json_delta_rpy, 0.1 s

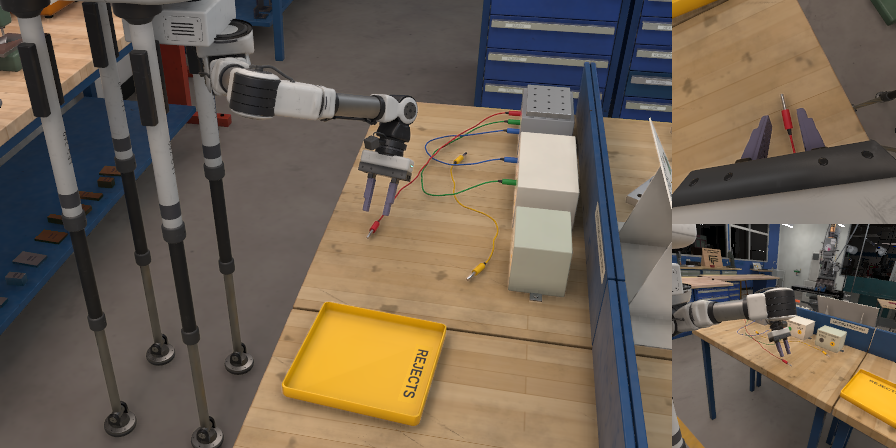R 633 -206 53, -12 -56 -82, -98 21 1, 36. Base. Camera 845 -1646 971, -17 82 -55, 98 20 -1

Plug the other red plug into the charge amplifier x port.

{"arm": {"position": {"x": -0.3, "y": -0.4, "z": -10.1}, "rotation": {"roll": 0.0, "pitch": 0.0, "yaw": 0.4}}}
